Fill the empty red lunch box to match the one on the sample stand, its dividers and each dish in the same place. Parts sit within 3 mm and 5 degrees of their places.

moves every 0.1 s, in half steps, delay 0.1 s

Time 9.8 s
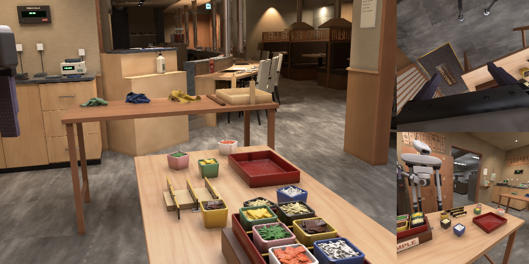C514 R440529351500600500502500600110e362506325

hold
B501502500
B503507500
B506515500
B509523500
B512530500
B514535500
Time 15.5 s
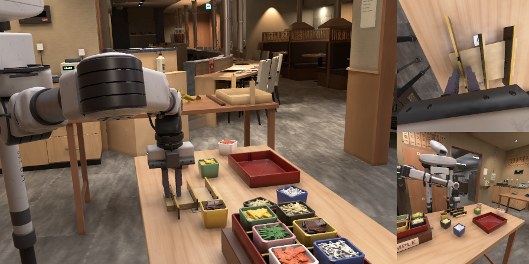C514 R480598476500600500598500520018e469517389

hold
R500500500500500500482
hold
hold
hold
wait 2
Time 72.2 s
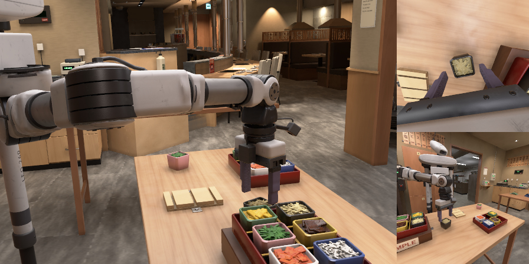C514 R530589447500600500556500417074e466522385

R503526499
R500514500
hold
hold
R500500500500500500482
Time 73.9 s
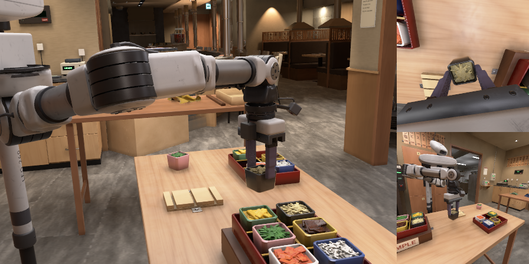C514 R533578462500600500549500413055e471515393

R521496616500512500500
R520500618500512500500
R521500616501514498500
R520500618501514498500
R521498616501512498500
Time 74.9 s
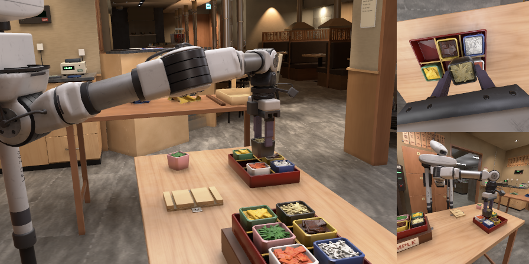C514 R545577523500600500528500404055e494518449

R521502613500512500500
R519504600499510497500
R515506578499508497500
R510504543501504498500
R505502515
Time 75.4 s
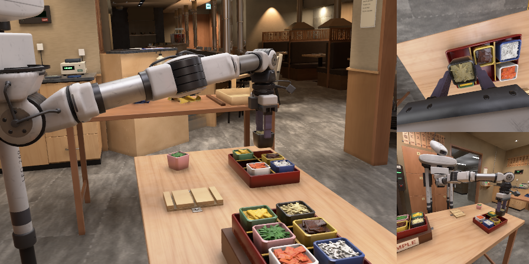C514 R549578546500600500521500402055e491523477

hold
hold
hold
R502520501
R503542499499500502500
R503562499
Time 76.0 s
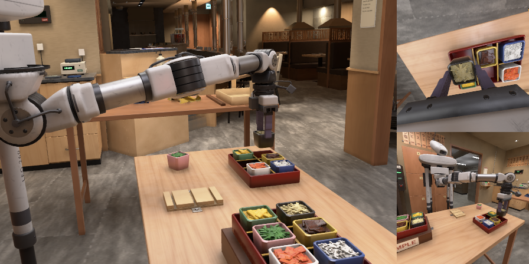C514 R549581546500600500521500402055e491525477

R502562501
R500548500
R500530500499500497510
R501514498498500499505
R500504500500500500500
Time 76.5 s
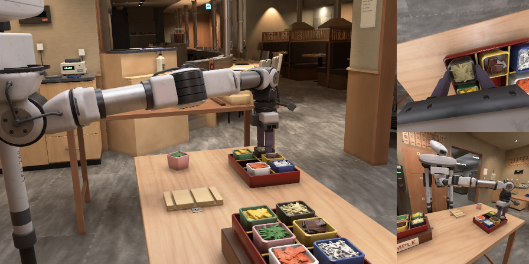C514 R549592546500600499521500402055e491530477

hold
hold
hold
hold
hold
R498474499
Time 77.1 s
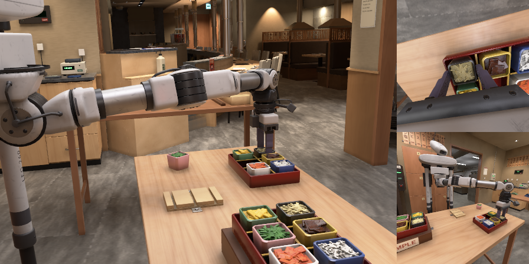C514 R549593546500600499521500402060e491530477

R493450501500498500514
R462444499500492500500
R425460499500486500500
R401478496500482500500
R394490497500478500500
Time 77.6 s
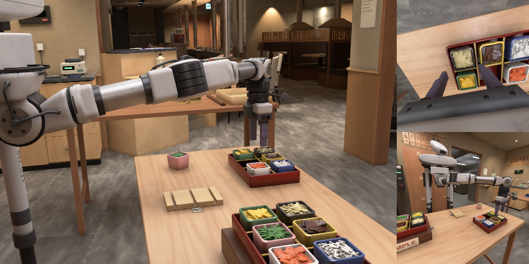C514 R540583546500600500527500404074e493522467

R389500497499478502500
R388502498501478503500
R388500498501478503500
R391500498500478500500
R391500498500478500500
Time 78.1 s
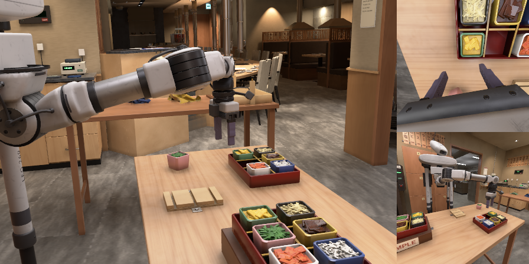C514 R512582545500600500545500411074e493517457

R388502498499478502500
R391504498499478502500
R395508498501478503500
R416520498502482501500
R441532499500488500500
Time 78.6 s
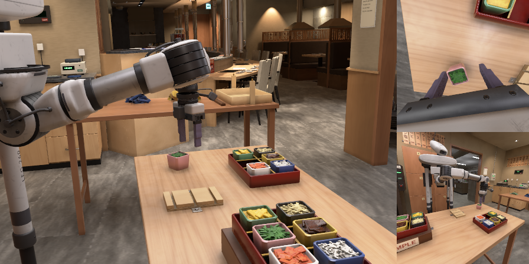C514 R485583544500600500561500421074e492514455

R469526501499494502500
R488512500
hold
hold
hold
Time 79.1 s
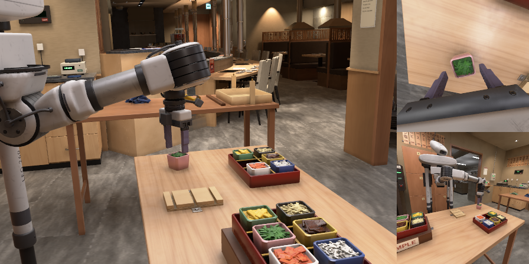C514 R479588544500600500564500423074e493515456

R504516500500498500495
R505530499500496500500
R503534499500496500500
R500526500
R500514500
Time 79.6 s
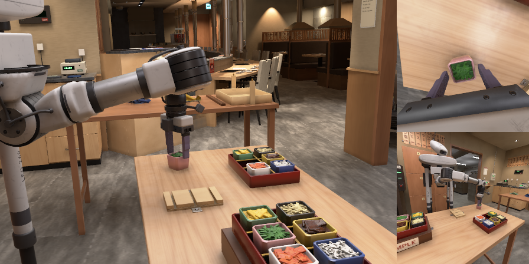C514 R480593544500600500566500425069e493518457

R500506500
hold
R500500500500500500482
hold
hold
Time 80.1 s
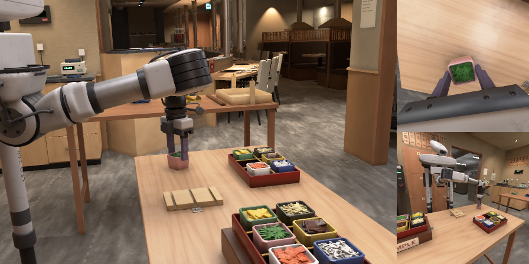C514 R480594544500600500566500425055e494519457

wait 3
R501472498
R506446497500502500500
R529426489500510500500
R557426482500520500500
R582442473500526500500e496484463
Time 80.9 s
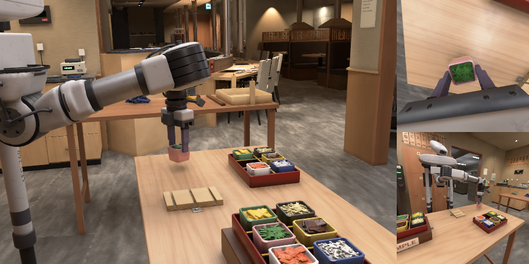C514 R484583543500600500562500422055e492513453

R595466467500528500500
R600486465500526500500
R603494464500526500500
R604498463501526498500
R606500464501526498500
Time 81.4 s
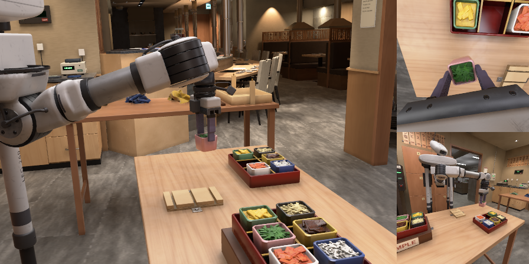C514 R508577534499600500542500409055e492513445

R606502464499526497500
R600502465498526499500
R586504471500520500500
R567506476500514500500
R540506486
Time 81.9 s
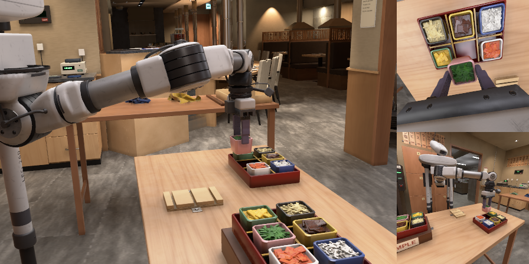C514 R532578526499600500523500403055e493516445

hold
R500500500501502498500
hold
R500498500500500500500
R499510502
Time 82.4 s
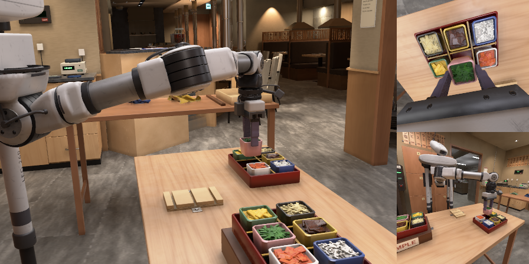C514 R535578525500600500520500402055e493517445

R496530502500500500500
R495550501499502497500
R498562499
R498558499
R500540500
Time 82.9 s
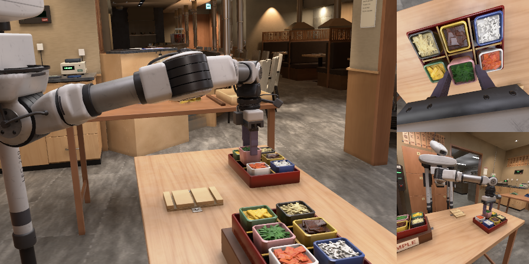C514 R535589525501600500520499402055e494522445

R500522500500500500510
R500508500500500500505
hold
hold
hold
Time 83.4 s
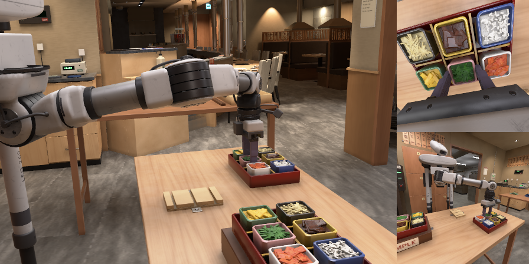C514 R535593525501600500520500402057e494523445

hold
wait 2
R500474500
R500448500500500500540
R502418501502500501540
R503410499501500503540
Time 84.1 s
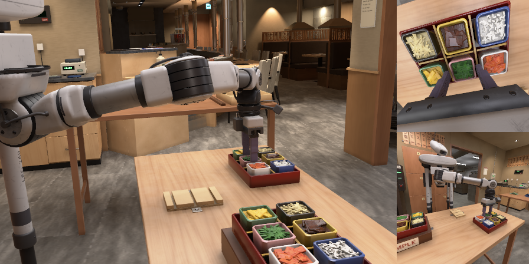C514 R535586525501600500520500402060e494519445

R504414500499500502540
R504432500499500502530
R502462501
R502486501
hold
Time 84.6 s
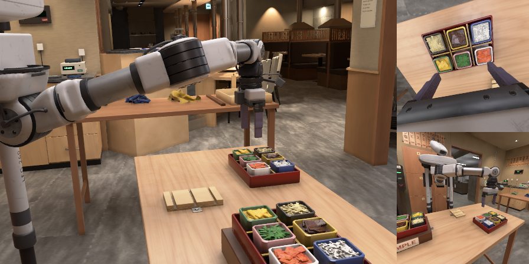C514 R536570525500600500520500402110e492513446

hold
hold
hold
hold
hold
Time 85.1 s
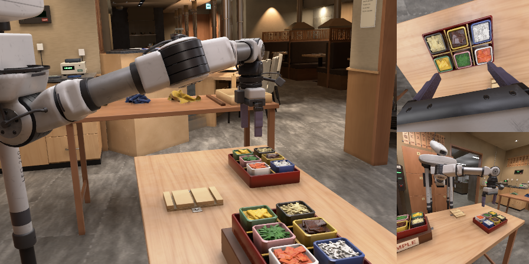C514 R536570525500600500520500402110e492513446

hold
hold
hold
hold
hold
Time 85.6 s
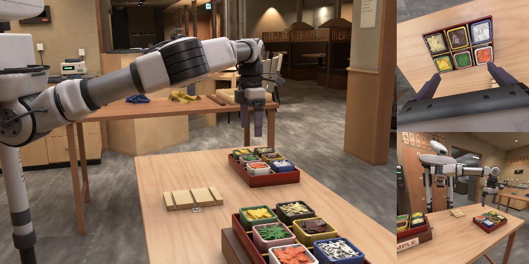C514 R536570525500600500520500402110e492513446

done
